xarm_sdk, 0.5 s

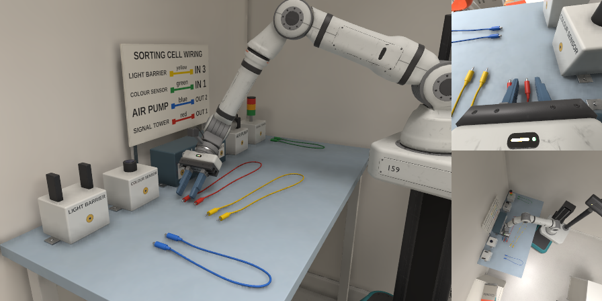R 525 -447 24, 71 22 -67, 29 -96 0, 34. Base. Camera 1032 271 406, -65 -71 -29, -74 68 -1
arm.set_servo_cartesian([525.1, -446.9, 24.4, -179.7, -47.9, 16.7])
arm.set_gripper_position(261)
base.move(0.0, 0.0, 0.0)

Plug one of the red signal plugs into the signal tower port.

arm.set_servo_cartesian([528.9, -445.8, 12.3, -179.3, -47.9, 16.4])
arm.set_gripper_position(4)
base.move(0.2, 0.0, 0.0)
